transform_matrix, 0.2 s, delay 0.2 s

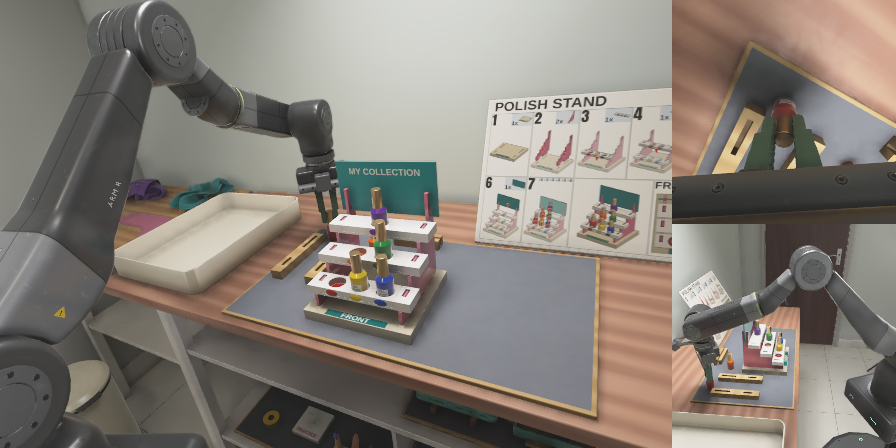R 681 -237 69, 0 0 -100, 17 -99 0, 16. Base. Camera -164 -405 436, 90 17 -41, 11 -98 -16
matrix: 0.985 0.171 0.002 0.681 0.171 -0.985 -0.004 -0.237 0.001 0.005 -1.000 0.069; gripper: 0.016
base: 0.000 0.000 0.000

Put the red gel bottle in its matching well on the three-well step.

matrix: 0.971 0.238 0.001 0.673 0.238 -0.971 -0.003 -0.232 0.000 0.003 -1.000 0.100; gripper: 0.000
